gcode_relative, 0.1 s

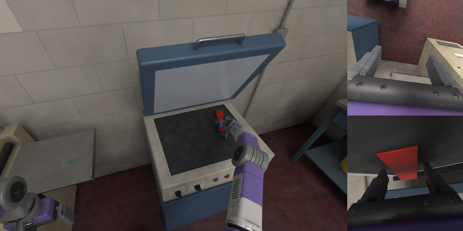R 691 -551 25, 75 -24 -62, 31 95 0, 74. L 286 283 228, 0 0 -100, 0 100 0, 94. Camera 49 -24 812, 69 -21 -69, -29 -96 0

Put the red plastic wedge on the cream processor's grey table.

T1 G91 G1 X0.1 Y0.2 Z-0.3
